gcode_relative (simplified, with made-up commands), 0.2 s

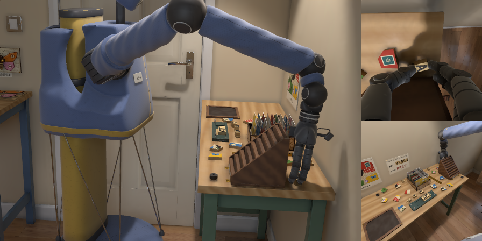R 851 -472 853, -11 -9 -99, 11 -99 8, 31, tips 0 -24 178, 15 22 180, -15 38 178. Base. Camera 824 -1874 1414, -24 93 -28, 97 26 3

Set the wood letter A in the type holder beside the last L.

G91 G1 X1.1 Y-2.2 Z19.5 A0.0 B0.0 C0.0 S16.1
